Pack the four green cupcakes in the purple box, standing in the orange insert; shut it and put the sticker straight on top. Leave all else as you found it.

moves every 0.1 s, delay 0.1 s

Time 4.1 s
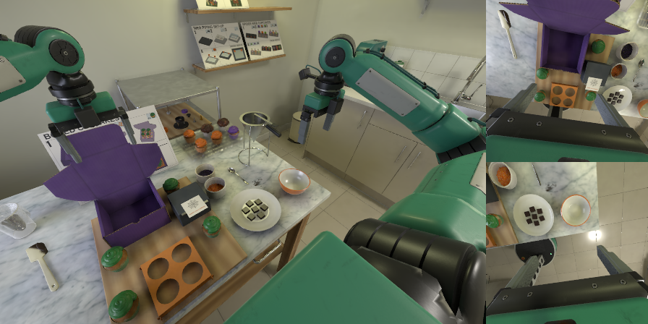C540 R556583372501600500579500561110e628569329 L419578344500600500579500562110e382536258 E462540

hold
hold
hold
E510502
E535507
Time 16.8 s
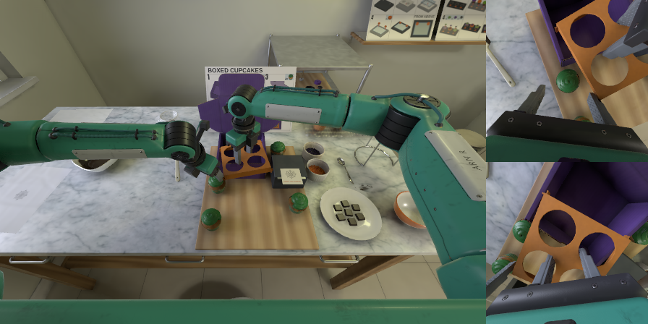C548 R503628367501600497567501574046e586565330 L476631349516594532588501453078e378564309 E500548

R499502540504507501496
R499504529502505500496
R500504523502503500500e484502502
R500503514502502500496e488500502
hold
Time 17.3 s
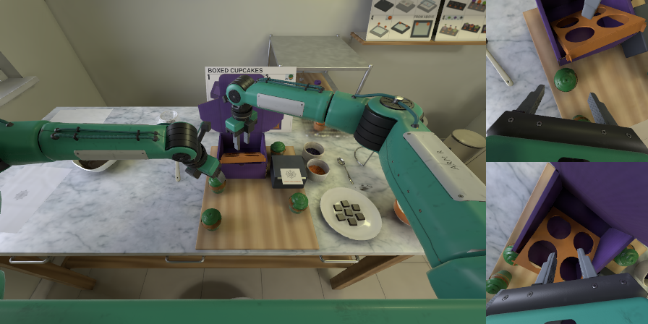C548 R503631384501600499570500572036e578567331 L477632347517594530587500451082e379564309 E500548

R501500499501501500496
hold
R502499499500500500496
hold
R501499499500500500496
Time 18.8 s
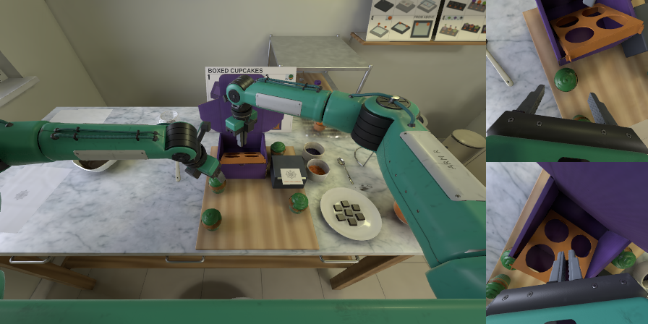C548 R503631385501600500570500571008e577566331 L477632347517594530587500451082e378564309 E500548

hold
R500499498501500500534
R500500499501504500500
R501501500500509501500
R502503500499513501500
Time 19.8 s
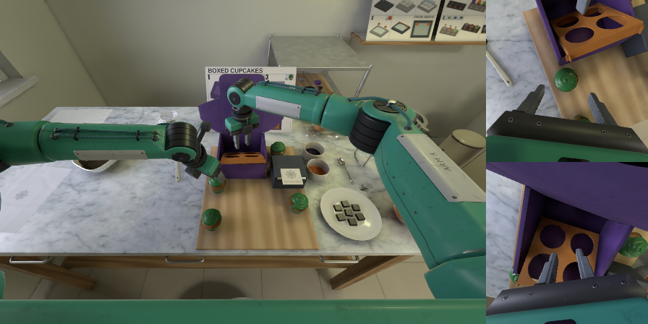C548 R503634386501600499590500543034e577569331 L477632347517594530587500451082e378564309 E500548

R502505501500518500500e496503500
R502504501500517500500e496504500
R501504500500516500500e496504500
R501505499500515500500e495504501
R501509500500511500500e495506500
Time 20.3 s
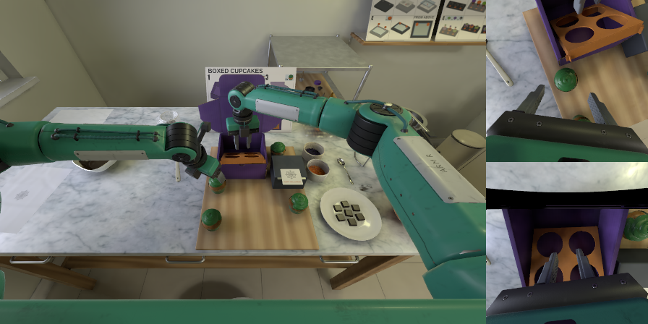C548 R503637387500600499599500512034e576570331 L477632347517594530587500451082e378564309 E500548

R501514500500507501500
R501518500
R501519500500501500500
R500518499
R500516499
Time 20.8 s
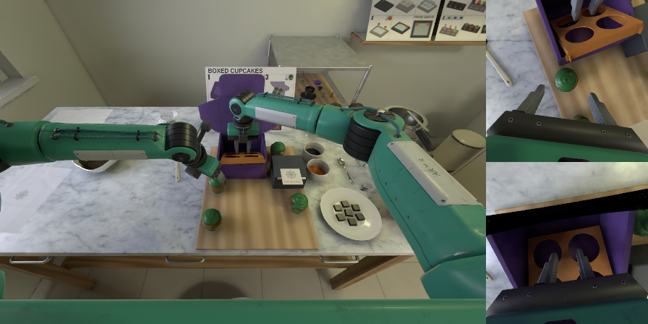C548 R503646387500600498600500502034e574576330 L477632347517594530587500451082e378564309 E500548

R501509499
R502503499
hold
R501499499500500500497
hold
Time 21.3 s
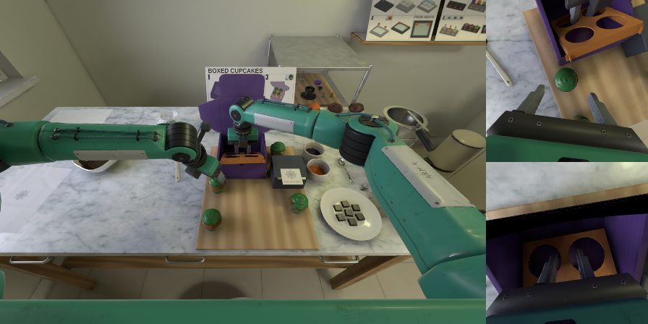C548 R503650388500600498600500502034e574578330 L477632347517594530587500451082e378564309 E500548

R500499499500500500497
R501499499500500500497
R501499498500500500497
R501498498500500500497
R501498499500500500497
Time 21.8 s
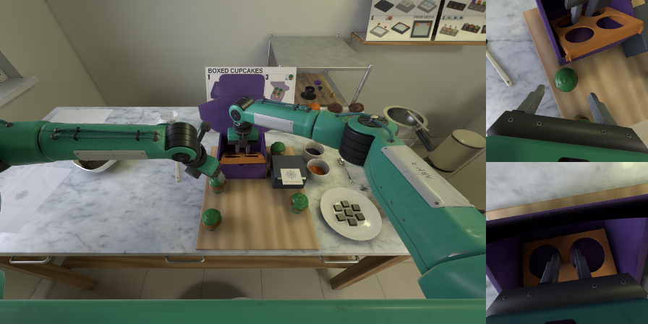C548 R503650387500600498600500502025e574578330 L477632347517594530587500451082e378564309 E500548

R501499499500500500497
R501499499500500500497
R501499499501500500497
R501499499501500500497
R501499498500500500497
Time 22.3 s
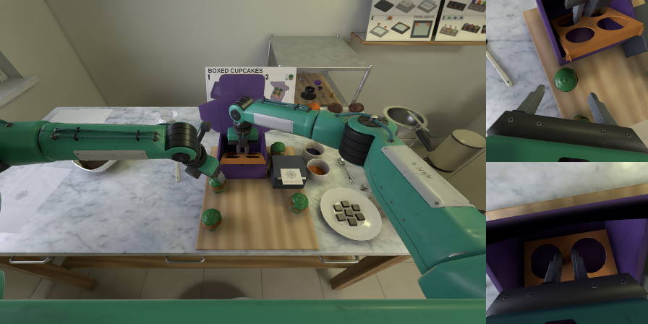C548 R503650388500600499600500502018e574578330 L477632347517594530587500451082e378564309 E500548

R501499498500500500497
R501499499500500501497
R501499499500500501497
R501499499500500500497
hold
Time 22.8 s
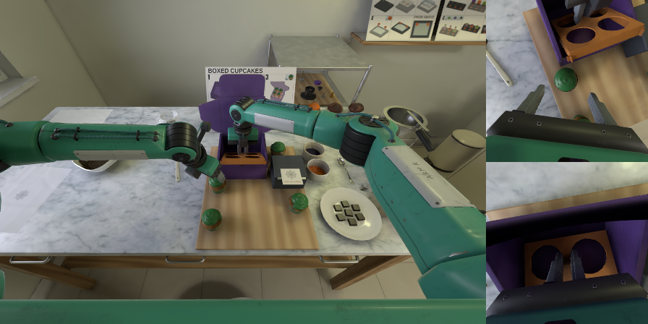C548 R503650388500600498600500502013e574578330 L477632347517594530587500451082e378564309 E500548

R501499499500500500497
R501499499500500500497
hold
R500499498500500500497
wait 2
R501499499
hold
R502499499
hold
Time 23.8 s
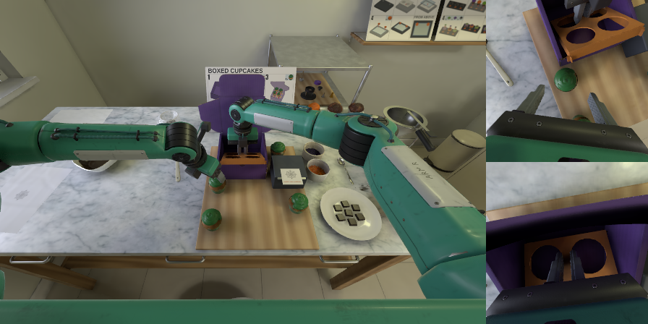C548 R503650388500600498600500502013e574578330 L477632347517594530587500451082e378564309 E500548

R502499499
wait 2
R501498500
R501497502501500500500
R501497505502500500500
R501498508504500500500
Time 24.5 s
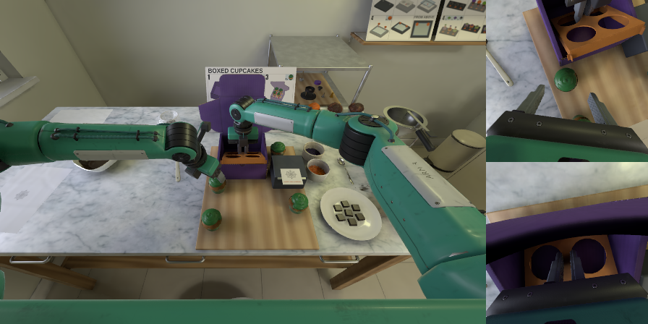C548 R504649389500600499600500502013e574577330 L477632347517594530587500451082e378564309 E500548

R501499510505500500500e496498500
R501500511507500500500e498497500
R501501511509500500500e500498500
R501502510510500501500
R501502507510500501500
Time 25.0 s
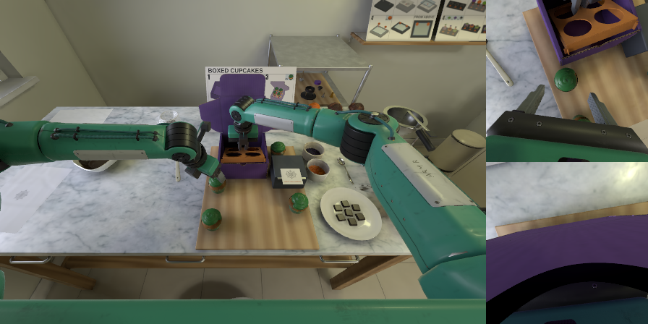C548 R504650395500599513600500502013e574576330 L477632347517594530587500451082e378564309 E500548

R501503503510500500500
R500502501510500500500
R500502500510500500500
R501504499509500500500
R501506498507500500500
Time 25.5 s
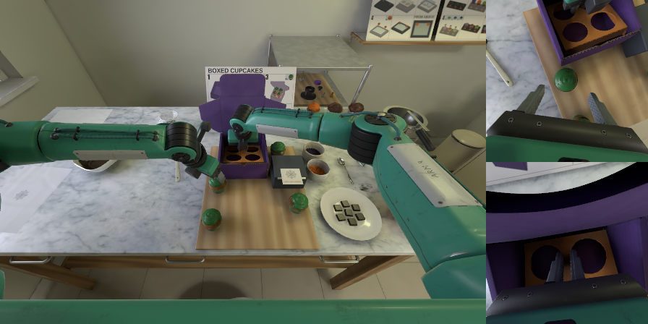C548 R504652397500595531600499502013e579576330 L477632347517594530587500451082e378564309 E500548

R501507497
R501507497501500500500
R501506498
R501507497499500500517
hold
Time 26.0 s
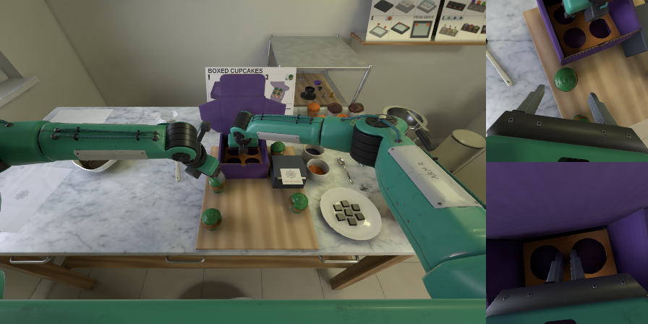C548 R504655396500594534600499502027e579578330 L477632347517594530587500451082e378564309 E500548

hold
hold
hold
hold
hold
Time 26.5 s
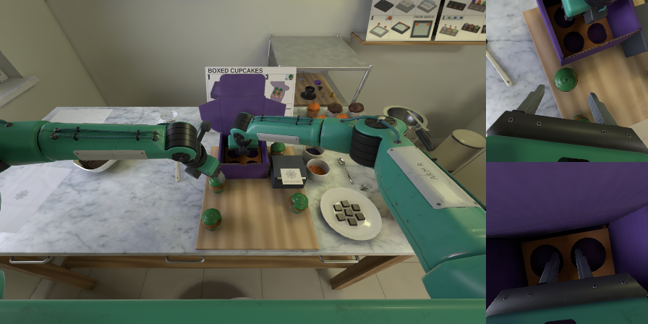C548 R504655396500594534600499502030e579578329 L477632347517594530587500451082e378564309 E500548

R501486500
R501470499e503483502
R501457499e505475502
R502452499e504475502
R505449499500498500500e509476500
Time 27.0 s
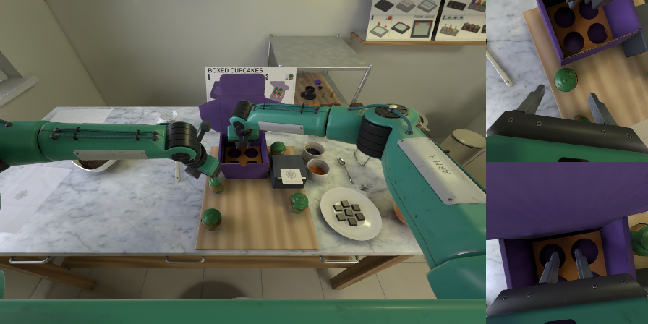C548 R504639396500594534600499502030e582568330 L477632347517594530587500451082e378564309 E500548

R510453498500495500540e515478498
R521470498500490500540e525485495
R531488497500485500540
R536499497500482500527
R536504497500481501500
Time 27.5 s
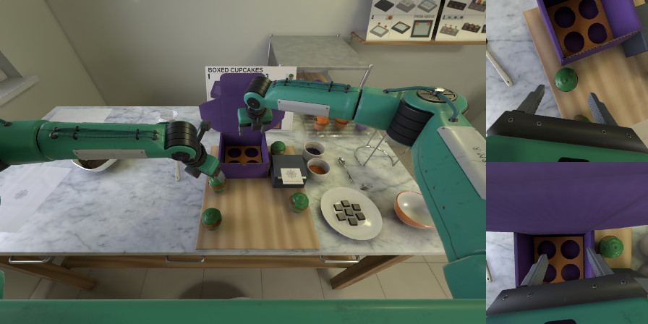C548 R516625395493594534597499524082e597561327 L477631347517594530587500451082e378564309 E500548

R536506496500482501500
R535506496500482500500
R535505496500482500500e527504487
R535505496500482500500
R534505496500483500500
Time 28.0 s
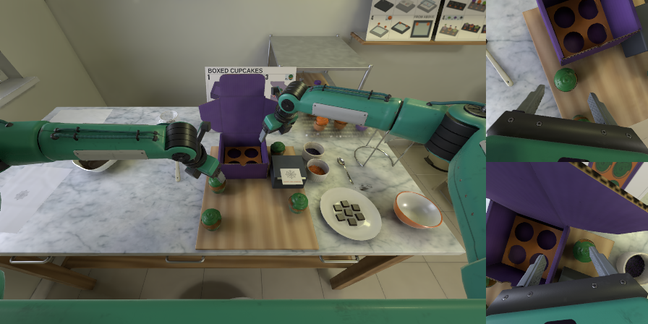C548 R535630394481594529583500556082e616565318 L477632347517594530587500451082e378564309 E500548

R532505496500484500500
R525503497500487500500
R517502498500491500500
R508500499
R502500499500499500500
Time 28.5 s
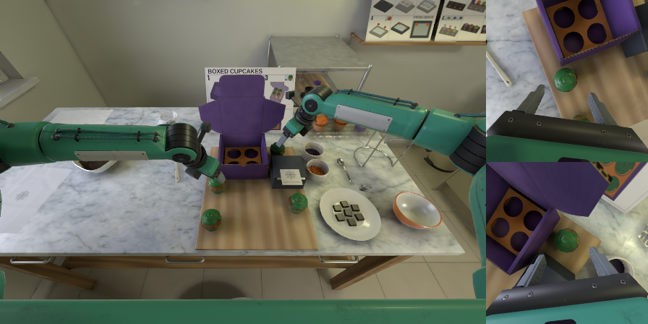C548 R546632393475594524570500571082e624568313 L476632347517594530587500451082e378564309 E500548

hold
hold
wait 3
R499498498
hold
hold
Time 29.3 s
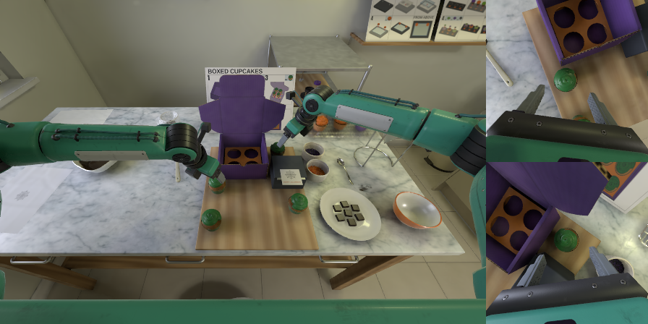C548 R546632393475594524570500572082e624568313 L477632347517594530587500451082e378564309 E500548

R500499499
hold
R498505500500500500497
R496514501
R494521502500500500497e490510506
R493524503e488511507
R493524505501500500497e488510507
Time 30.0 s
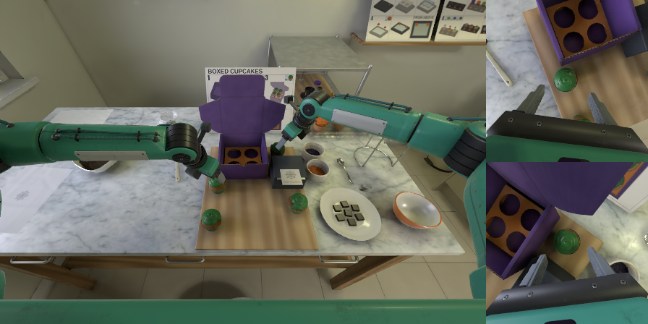C548 R544639394475594524570500572076e621571315 L476632347517594530587500451082e378564309 E500548

R494524505e487513507
R494521504500500500497
R495517503
R497511502
hold
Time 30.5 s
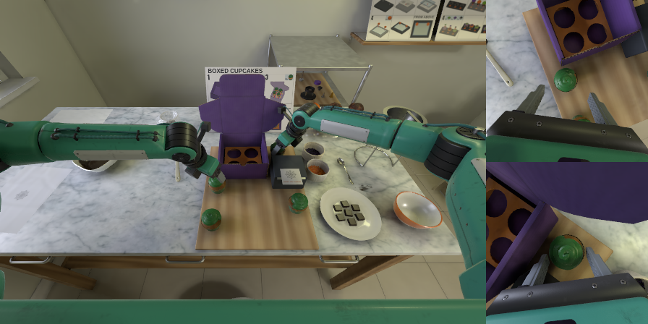C548 R541651397475594523570501572070e616577317 L477632347517594530587500451082e378564309 E500548

R500499499
R500499498500500500497
hold
R500499499500500500497
hold
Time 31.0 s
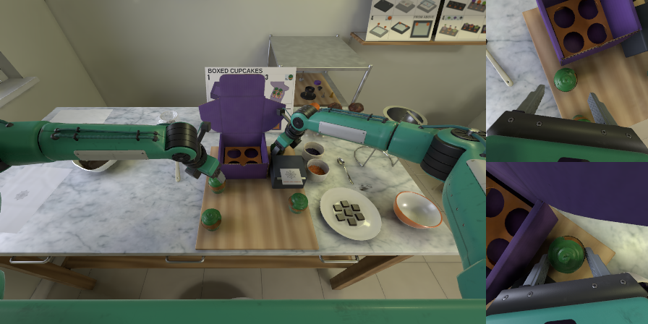C548 R541651397475594524570500572064e616577317 L477632347517594530587500451082e378564309 E500548

R499499499501500500497
hold
hold
R501499499500500500497
hold
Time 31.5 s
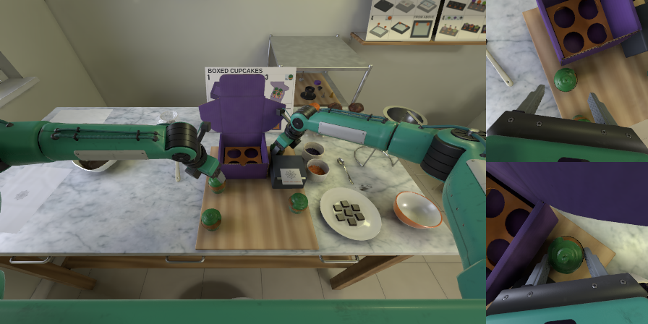C548 R541651397475594524570500572061e616577317 L477632347517594530587500451082e378564309 E500548

R500499499500500500497
hold
R500496499500500500497
R500486499
R500473499
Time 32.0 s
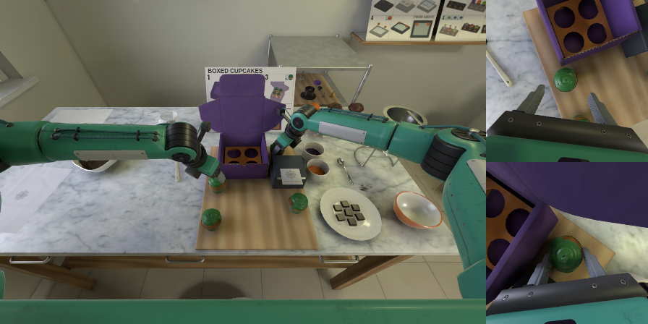C548 R541649397475594524570500572057e616576317 L477632347517594530587500451082e378564309 E500548

R500461499500500500497e502480502
R499454498
R496451498
R490454498500500500497
R477464499
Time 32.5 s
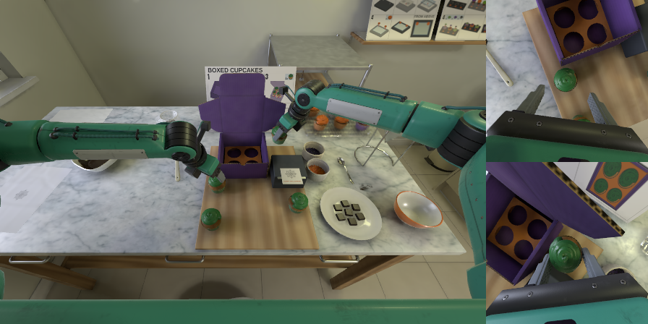C548 R539625397475594524570500572055e618564317 L476631347517594530587500451082e378564309 E500548

R463474498e475486515
R455487497500499500497
R452496497
R451501497
R452501497
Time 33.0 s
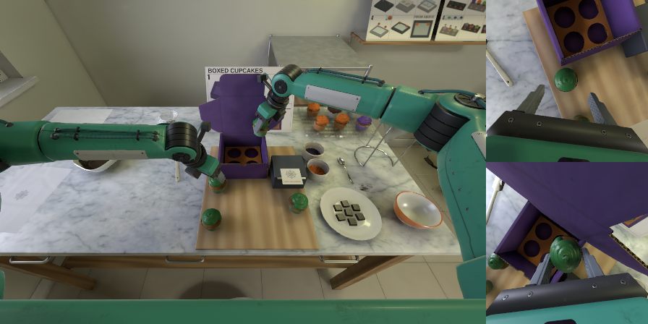C548 R516619396475594524569500572053e602561325 L477632347517594530587500451082e378564309 E500548

R453501497e460499514
R455502497500500500497
R465509497
R477518497
R490520498
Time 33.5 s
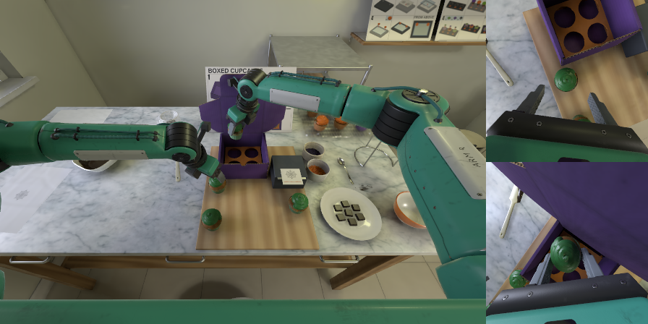C548 R495624395475594523569500572052e585563330 L477632347517594530587500451082e379564309 E500548

R498518499
R502511499
hold
hold
hold
hold
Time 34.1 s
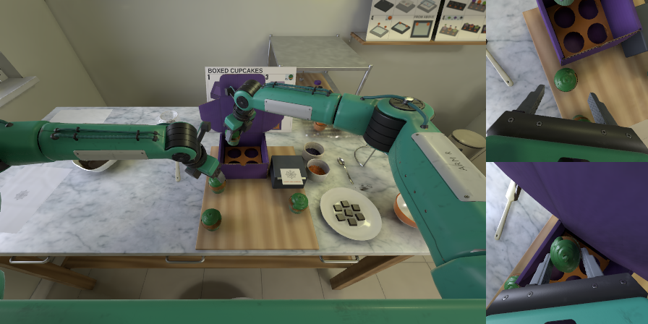C548 R494630395475594524569500572052e584567330 L477632347517594530587500451082e378564309 E500548

hold
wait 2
R502509497
R503521496
R502528497e497515499
R501528498e494514500
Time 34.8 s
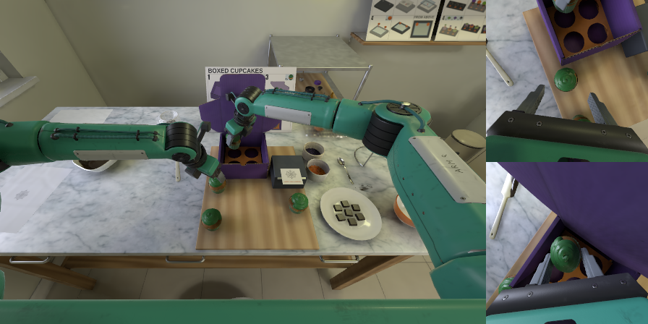C548 R495638395475594524569500572052e584571330 L477632347517594530587500451082e378564309 E500548

R500525498e495513499
R501521498
R501516499
R501515499500499500516
R500508499
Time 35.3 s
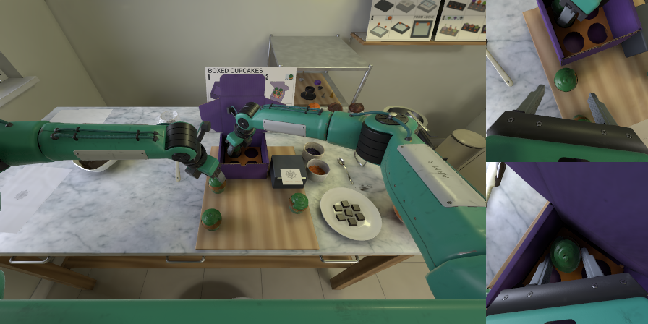C548 R495649395475594523569500573064e582577329 L477632347517594530587500451082e378564309 E500548

hold
hold
hold
hold
R501485499 L501509502500499500497
R501469499 L501520504
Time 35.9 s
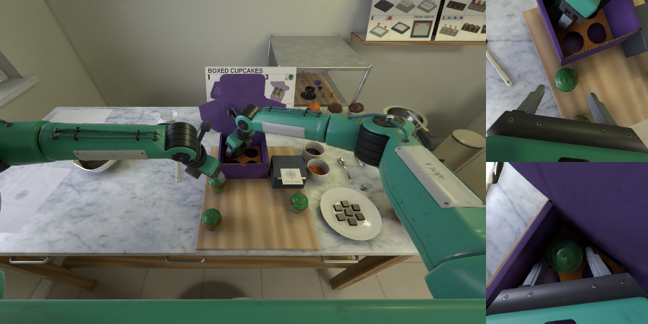C548 R495648395475594523569500573068e583576329 L477633348517594530587500451081e379565309 E500548

R501456499e504477502 L502525506500499500500
R504452496e507475501 L503526507500499500497
R513457486499502499500e515476499 L504526507
R523468475497503497514 L505524506501500500497
R532484466495504496500 L505520506
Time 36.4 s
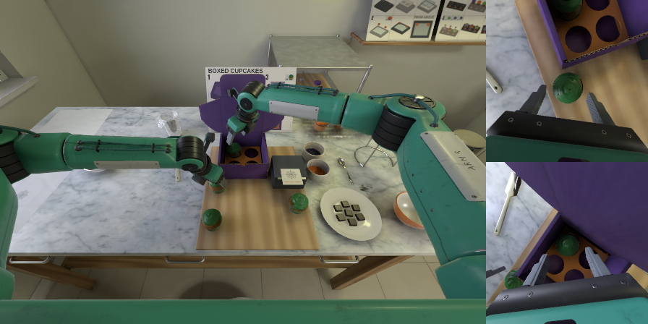C548 R500626389478595522570500571068e591563328 L478648352516594530588500452073e382573311 E500548

R537496461495505496500 L504515505500500500497
R539503458495505496500 L503508502
R538505458494505496500e533495486 L501502499500500500497
R538505458494505496500 L500499499
R538504458494504496500 L499499499501500500497
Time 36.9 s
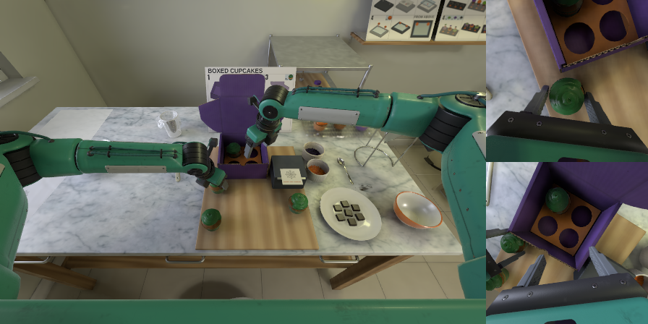C548 R520627368486598515577501564082e611560321 L479653353516594530588500452067e384576312 E500548

R538505458494504496500
R538505459494505495500 L500499499500500500497
R538505458494505495500e529497480
R537504458494505496500e529497478
R536504459494505496500e528499477 L500499499500500500497e502497502
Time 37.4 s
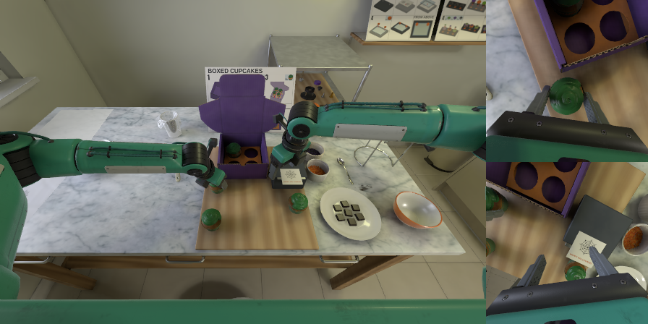C548 R540628346494600507582501557082e628558310 L479652353516594530588500452062e383575312 E500548

R535503462495504496500e525500478 Le503497502
R528503469496503496500
R519503478496503497500 L500500499500500500497
R509501488
hold
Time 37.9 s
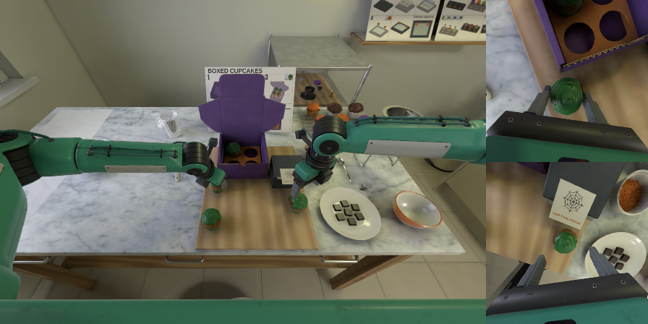C548 R553630332500600500585500552082e638558301 L479652353516594530588500452060e383575312 E500548

L499499499500500500497
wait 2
L500499499500500500497
hold
R499499499
L500499499500500500497
hold
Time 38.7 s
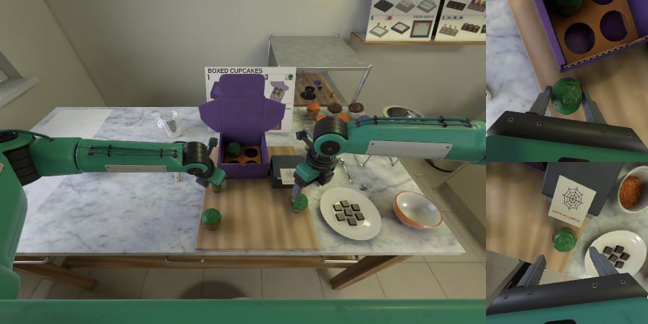C548 R552631332500600500585500552082e638558301 L479652353516594530588500452056e384575312 E500548

hold
L500485498
L500470498501500500497
L499458498
L500451499e496474500
L504449504500501500500e501470503
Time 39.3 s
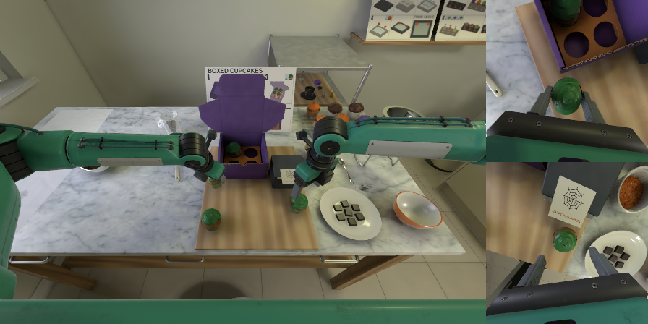C548 R552631332500600500585500552082e638558301 L479639353516594531588500452054e382567312 E500548

L510453511499502500500
L519466523499504500497
L527480533500506500500
L531492539500507500500
L532498540500507500500
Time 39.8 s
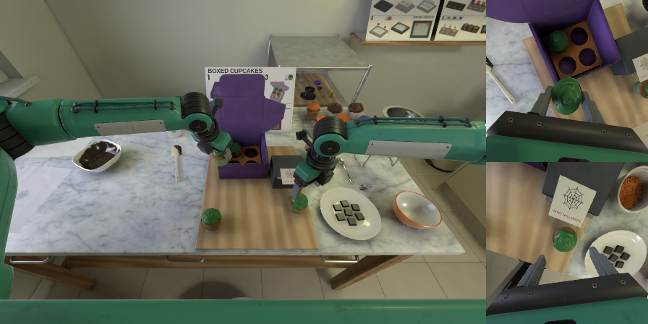C548 R552631332500600500585500552082e638558301 L488621366518594528584500446053e393559319 E500548

L532501539501507500500e538504518
L531500539501507499500e541504518
L531501539501507500500e542505515
L530503538501507500500e543507513
L524509531501506499500
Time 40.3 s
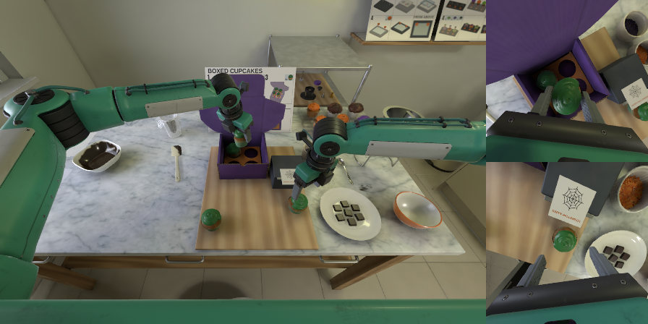C548 R552630332500600500585500552082e638558301 L505621388522594525576500435053e415561328 E500548

L516516522501504499500
L507521511501502500500
L501521502
L498513499
hold
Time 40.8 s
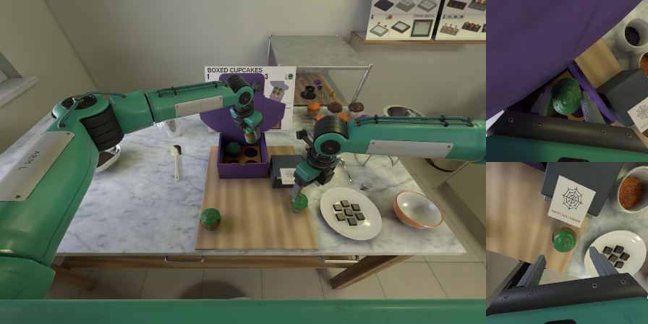C548 R552630332500600500585500552082e638558301 L511630396523594525572500431053e422567329 E500548

hold
hold
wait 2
L497499498
hold
L498499499
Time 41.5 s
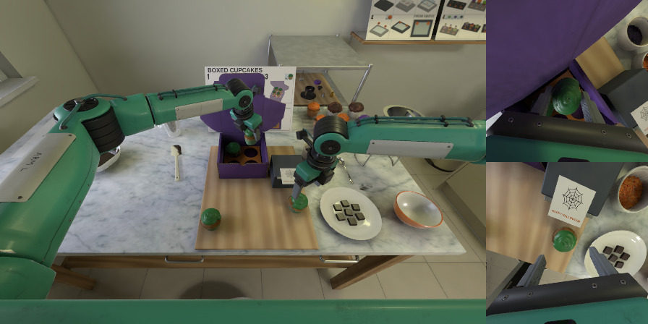C548 R552630332500600500585500552082e638558301 L511631396523594525572500431053e422567329 E500548

hold
hold
L500510499
L500521499
L500527499e506515499
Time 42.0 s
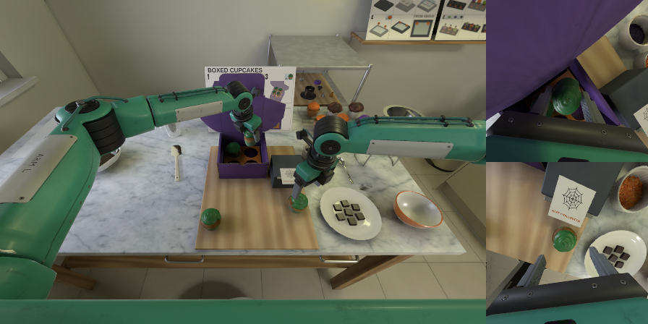C548 R552630332500600500585500552082e638558301 L511636396523594525572500431053e423570329 E500548

L499528499e506514499
L499525498e507514500
L499520499e505513499
L499516499e505511499
R499499499 L498515499500500500515e505510499
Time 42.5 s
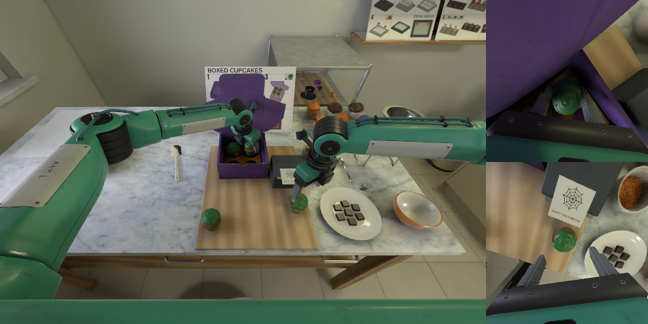C548 R552630332500600500585500552082e638558301 L511649396523594525572500431053e425577328 E500548

L499509499
L499502499
hold
hold
hold
R497509498500500500497 L499484498
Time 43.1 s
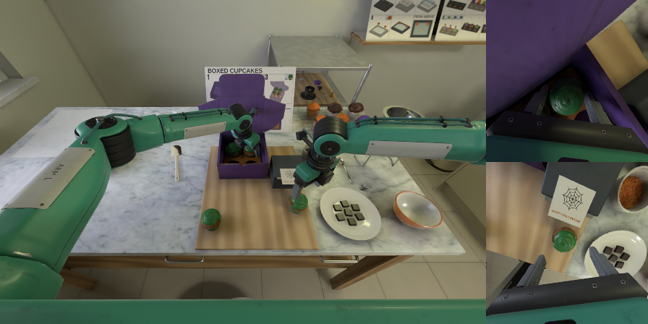C548 R552631332500600500585500552082e638558301 L511652396523594525572500431068e425578328 E500548

R495519498 L499469498
R495524498500499500497 L499456498
R496526498 L497452495e494475502
R498526499501500500497 L491458482498500501500e485474499
R499525499 L485470467497500503514
